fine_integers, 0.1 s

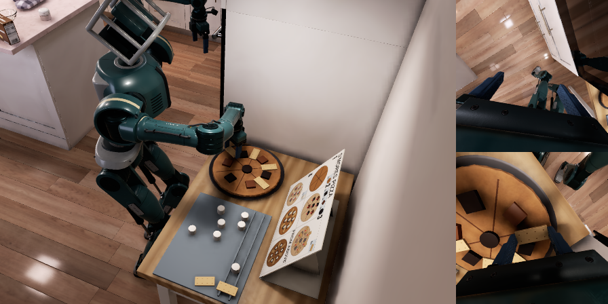R 412 -19 49, -1 0 -100, -67 74 1, 62. L 221 444 264, 1 0 -100, 52 -85 0, 110. Base. Camera 459 -1181 1176, -4 71 -70, 100 8 3
41240,-1943,4900,11327,-29212,-66,6246,22070,44350,26444,-30225,-8547,-116,11000,0,0,0

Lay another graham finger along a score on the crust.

41210,-1846,3704,11453,-29260,-109,6064,22050,44375,26437,-30225,-8547,-113,11000,-5,-19,-1
